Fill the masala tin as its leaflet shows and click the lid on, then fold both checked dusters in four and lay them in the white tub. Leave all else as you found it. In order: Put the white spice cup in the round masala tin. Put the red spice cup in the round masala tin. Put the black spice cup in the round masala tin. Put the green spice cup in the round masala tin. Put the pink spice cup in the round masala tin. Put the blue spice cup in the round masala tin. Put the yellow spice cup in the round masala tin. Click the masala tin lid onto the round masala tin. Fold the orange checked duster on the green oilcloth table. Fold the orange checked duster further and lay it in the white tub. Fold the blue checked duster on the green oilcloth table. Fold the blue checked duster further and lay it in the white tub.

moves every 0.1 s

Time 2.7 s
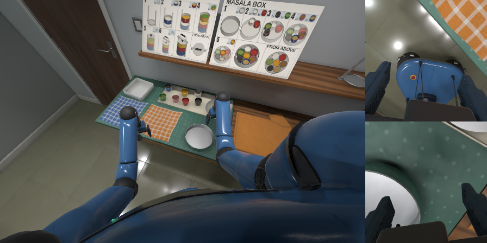C556 R555689376500600500596500529094e552645298 L439679341500600500596500529094e444646265

R500500500500500500460 L500500500500500500476
R496500492501500500460 L495502492501500500500
R490500480502500501460 L487505479502500501500
R485501469503500501460 L480508468503500501500
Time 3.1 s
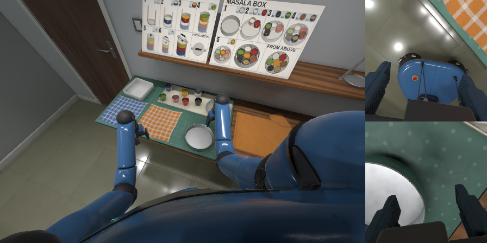C556 R552689370499600502596500529070e551647292 L435681335499600502596500529088e444648260

R481501462504500501460 L475510461504500501500
R479501459505500501460 L473511458505500501500
R480501459505500501467 L473511458505500502500
R481502460504500502500 L474512459504500502500
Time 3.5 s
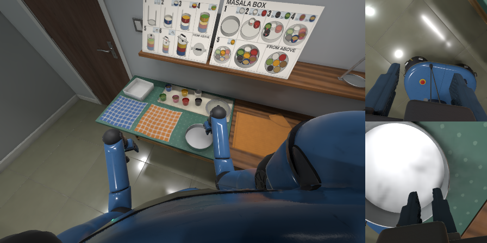C556 R545689355498600509596499529020e550653273 L425685319498600509596499529070e444653241

R481503462504500502500 L475512461503500502500
R483502468503500501500 L478509466503500501500
R487501475502500501500 L483507473503500501500
R493501485501500501500 L489505484
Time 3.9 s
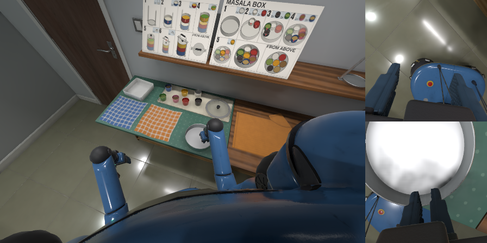C556 R537690340496599514596500529015e551654257 L415690303497599514596499528070e448654226

L496502494
R500501500
hold
R500500500
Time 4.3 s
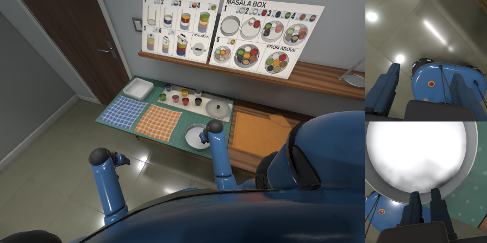C556 R537690339496599514596500529015e551654254 L415690302496599514596500528070e449654224

B501501500
B504502500
B507504501
B511505502
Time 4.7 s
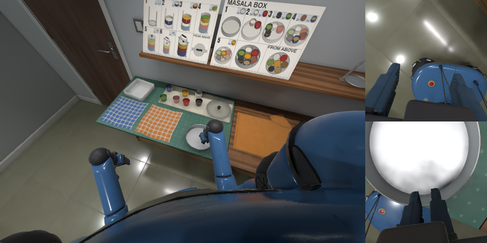C556 R537690339496599514596500529015e551654255 L415690303496599514596500528070e449654224

B515507502
B519509502
B522511503
B525513503
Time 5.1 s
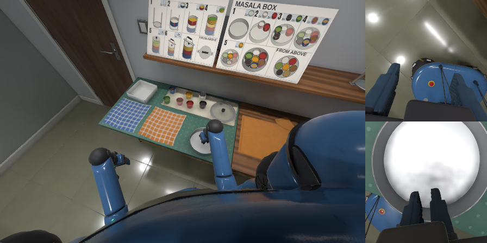C556 R537690339496599514596500529015e552654254 L415690303496599514596500528070e450654223

B528514503
B530515504
B533517504
B536518504
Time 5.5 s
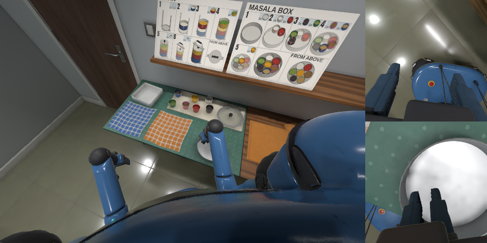C556 R537690339496599514596500529015e552654253 L415690303496599514596500528070e450654223

B538519505
B539520505
B540521505
B541521505
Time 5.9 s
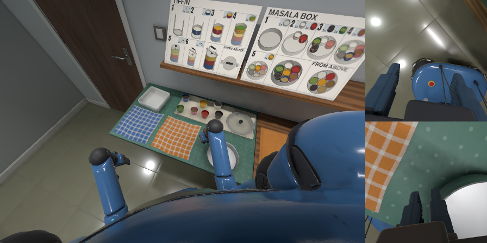C556 R537690339496599514596500529015e553654253 L415690302496599514596500528070e451654222

B542521505
B543521505
B543522506
B543522506
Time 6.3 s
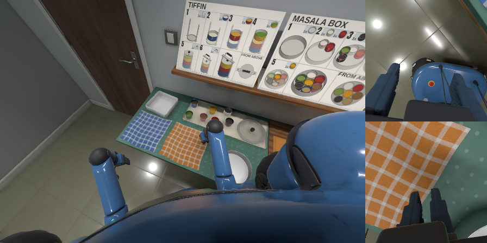C556 R537690339496599514596500529015e553654252 L415690302496599514596500528070e451654222

B542521505
B541520505
B540520505
B539520505
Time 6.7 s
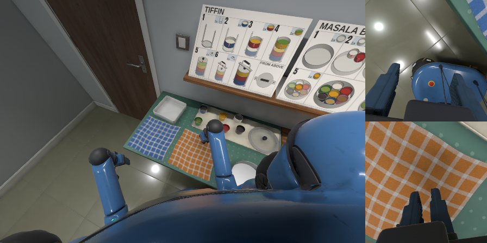C556 R537690339496599514596500529015e553654253 L415690302496599514596500528070e451654222

B537519504
B535517504
B532516504
B529515504
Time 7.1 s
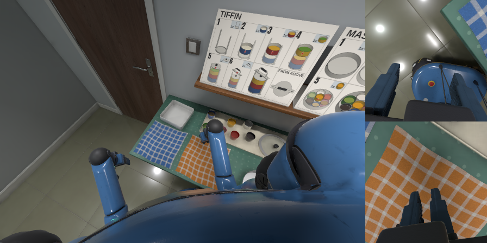C556 R537690339496599514596500529015e553654253 L415690302496599514596500528070e451654222

B527513503
B524512503
B521511503
B517509502
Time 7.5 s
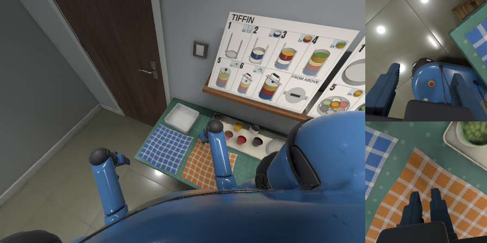C556 R537690339496599514596500529015e552654253 L415690302496599514596500528070e450654223

B514506501
B510505501
B506503501
hold
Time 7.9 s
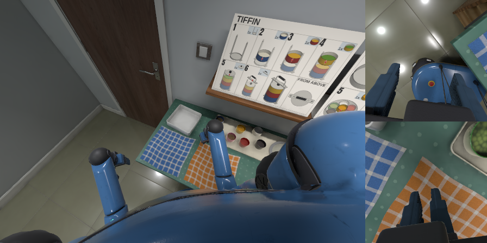C556 R537690339496599514596500529015e551654254 L415690302496599514596500528070e449654224

L500499499
hold
hold
hold
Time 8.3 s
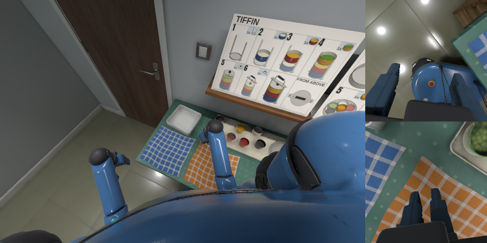C556 R537690339496599514596500529015e551654255 L415690303496599514596500528070e449654224

hold
R503501501499505500500
R506502501498511500500
R508503501497515500500
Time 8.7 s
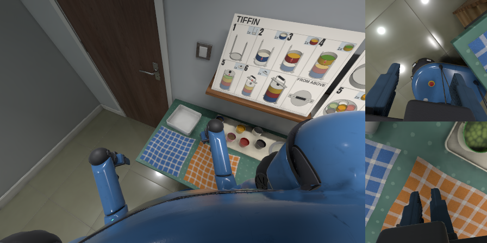C556 R539691339497599512598501518015e551654255 L415690303496599514596500528070e449654224

R509504502496517500500
R510504502496517500500
R509503502496517500500
R509503502497517500500
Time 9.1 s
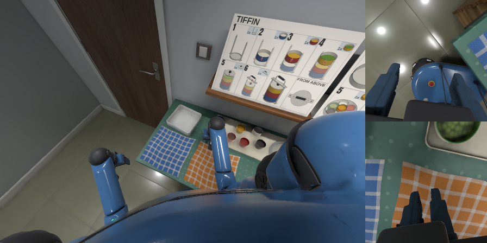C556 R543693340500600507600501491015e550654259 L415690302496599514596500528070e449654224

R509502502497517500500
R510502501496517501500
R511503502496517501500
R517504505497514500500
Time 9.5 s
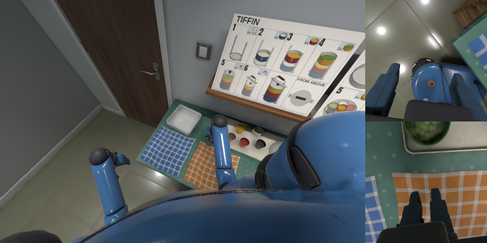C556 R547694341500600502595501468015e550654262 L415690303496599514596500528070e449654224

R526504507498510500500
R537504510499505500500
R545503513
R549502514
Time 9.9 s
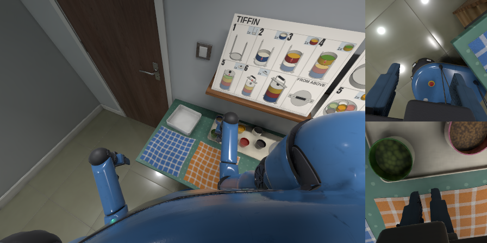C556 R565696346499600500592501460015e551653268 L415690303496599514596500528070e449654224

R550501515
R550501515500500499500
R549501515
R549501515
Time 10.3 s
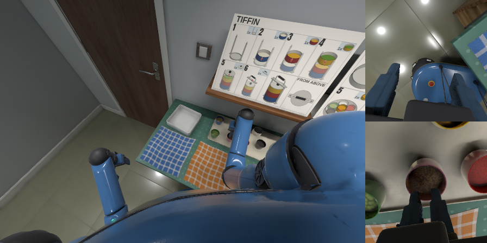C556 R587696353499600500591500459015e557652278 L415690302496599514596500528070e449654224

R549501515
R550501515
R550501515
R549501515
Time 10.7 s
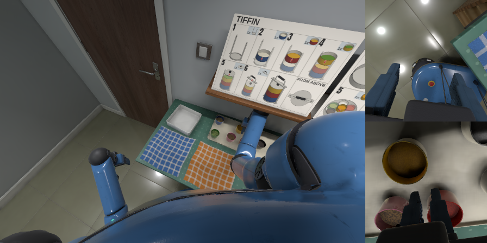C556 R609697360499600499591500460015e567647290 L415690302496599514596500528070e449654224

R548501515
R548501515
R546501514
R537501511
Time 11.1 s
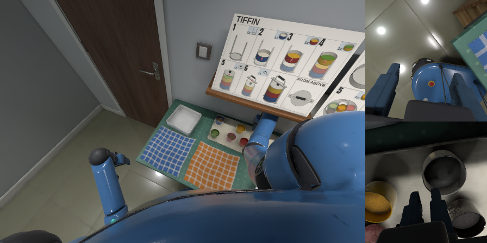C556 R629698366499600499591500459015e580638301 L415690302496599514596500528070e449654224

R526500508
R513499505
hold
hold
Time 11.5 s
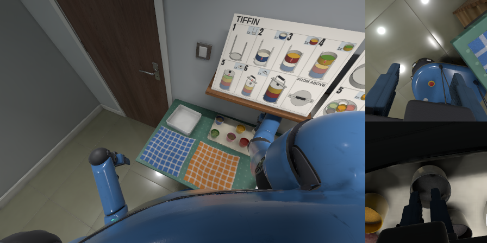C556 R634698368500600500591500460015e585634305 L415690302496599514596500528070e449654224

hold
R500500500
R502503499
R504507498
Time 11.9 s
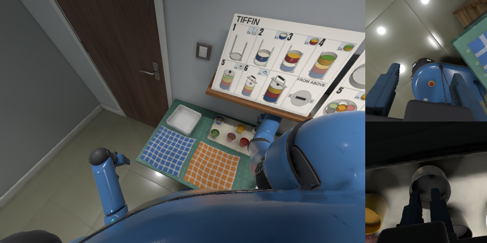C556 R634699367500600500592500460015e585634305 L415690302496599514596500528070e449654224

R504511498
R502513498
R501510499501500500515
R500505500
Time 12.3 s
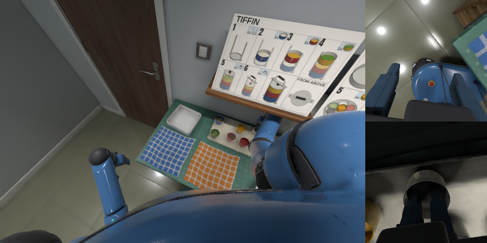C556 R635704367500600500592500460015e586633305 L415690302496599514596500528070e449654224

R500502500
hold
hold
hold
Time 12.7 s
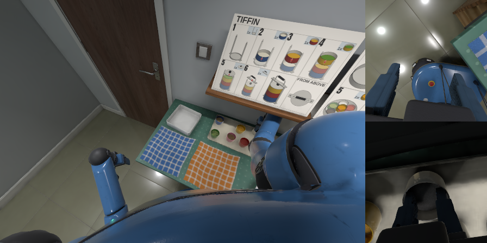C556 R635704367500600500592500460028e586633305 L415690302496599514596500528070e449654224

hold
hold
hold
R500484499
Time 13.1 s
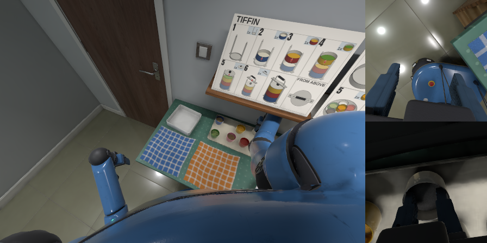C556 R635704367500600500592500460028e586633305 L415690302496599514596500528070e449654224

R499469496
R498467482
R496474466
R495485456
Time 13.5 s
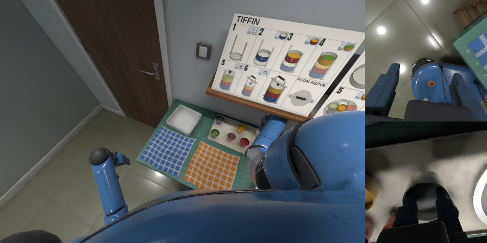C556 R634691357500600501592500460028e583639298 L415690302496599514596500528070e449654224

R494495450
R494500449
R494501449
R494501448
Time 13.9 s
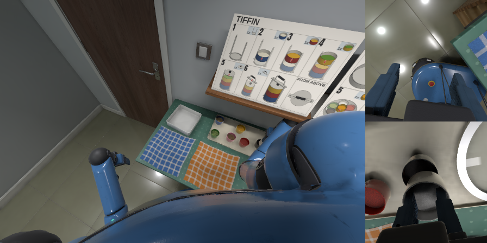C556 R632690335500600501592500460028e575647283 L415690302496599514596500528070e449654224

R494501448
R494500448
R494500448
R495500449
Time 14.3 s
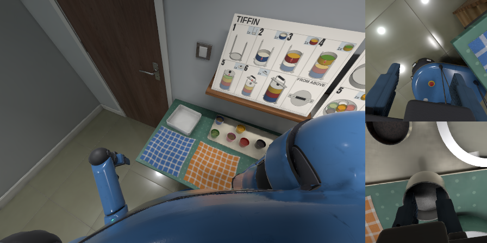C556 R630690312500600501592500460028e566652271 L415690303496599514596500528070e449654224

R495501449
R494501449
R494500449
R494500450
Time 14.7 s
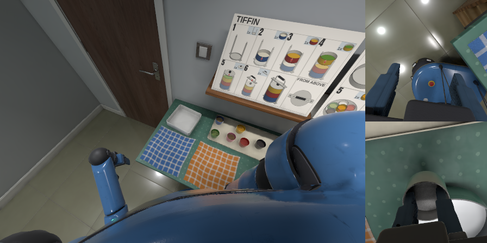C556 R627690290500600501592500460028e557653262 L415690302496599514596500528070e449654224

R495500453
R496500462
R497500472
R499500485
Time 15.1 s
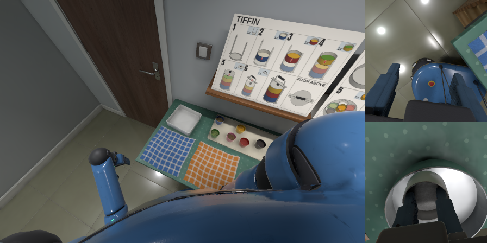C556 R626690275500600501592500460028e551654260 L415690303496599514596500528070e449654224

hold
hold
hold
R501509498499500500500
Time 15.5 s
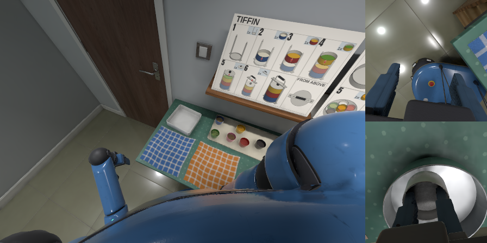C556 R626691275500600500592500460028e551654260 L415690302496599514596500528070e449654224

R501517496
R501521497
R501521499
R500520500
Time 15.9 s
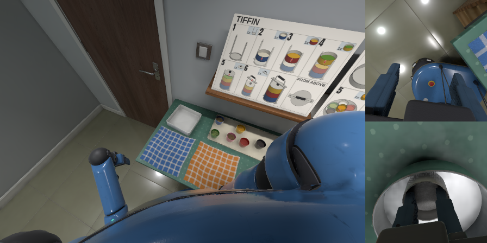C556 R626700274500600500592500460028e549654259 L415690302496599514596500528070e449654224

R500517500
R500510500
hold
hold
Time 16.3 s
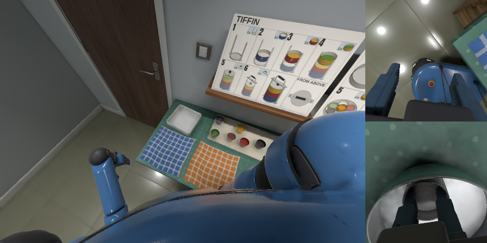C556 R626704274500600500592500460028e548654259 L415690302496599514596500528070e449654224

R500499500500500500490
R500500500500500500490
R500500500500500500490
hold
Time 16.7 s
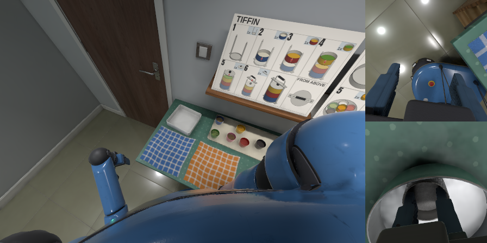C556 R626704274500600500592500460022e548654259 L415690302496599514596500528070e449654224

hold
R500499500500500500497
hold
R500500500
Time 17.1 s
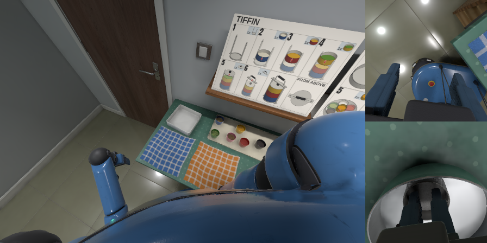C556 R626704274500600500592500460015e548654259 L415690302496599514596500528070e449654224

hold
hold
hold
hold
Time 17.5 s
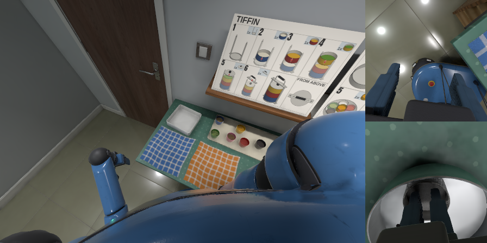C556 R626704274500600500592500460015e548654259 L415690302496599514596500528070e449654224

hold
R500483501
R498469505
R493474522
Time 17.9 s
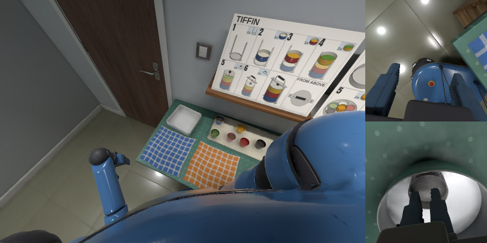C556 R626696276500600500592500460015e549654259 L415690303496599514596500528070e449654224

R488487540
R486495549
R486500551
R485501551
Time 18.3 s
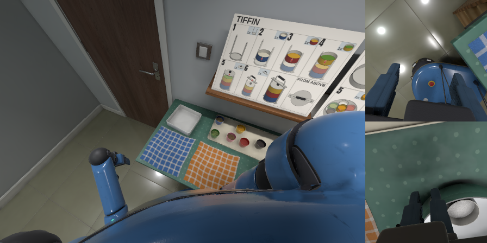C556 R619694297500600499592499460015e551654260 L415690302496599514596500528070e449654224

R485501551
R485501552
R485501552
R485502552
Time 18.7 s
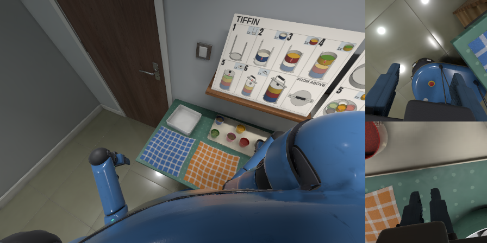C556 R613695319500600499592499460015e556653265 L415690303496599514596500528070e449654224

R485502551
R485501550
R486501548
R488500540
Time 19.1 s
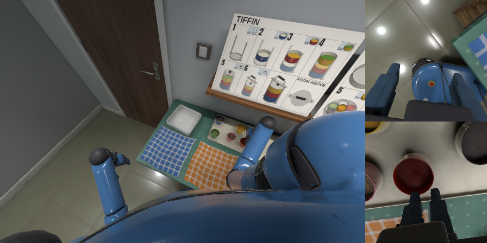C556 R606695340500600499592499460015e561652275 L415690302496599514596500528070e449654224

R491500528
R495500515
hold
hold
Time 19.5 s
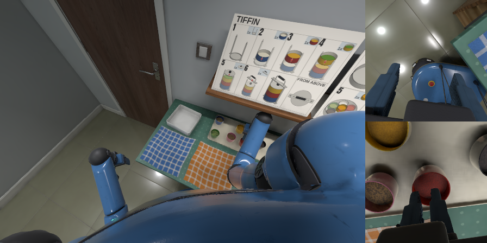C556 R604695346500600499592500460015e563651280 L415690302496599514596500528070e449654224

hold
hold
R503510497
R505520495
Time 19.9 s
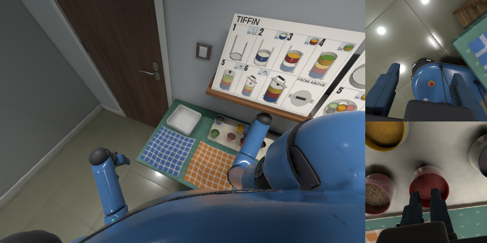C556 R605698345500600500592500460015e563651279 L415690302496599514596500528070e449654224

R504522496
R502519499500500500516
R500512500
hold
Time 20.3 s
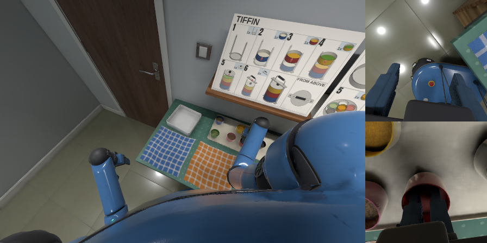C556 R606705345500600499592500460015e562651278 L415690302496599514596500528070e449654224

R500500500
hold
hold
hold
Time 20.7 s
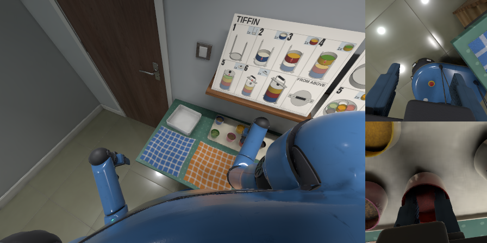C556 R606705345500600499592500460028e562651278 L415690303496599514596500528070e449654224

R500500500
hold
hold
R500485499
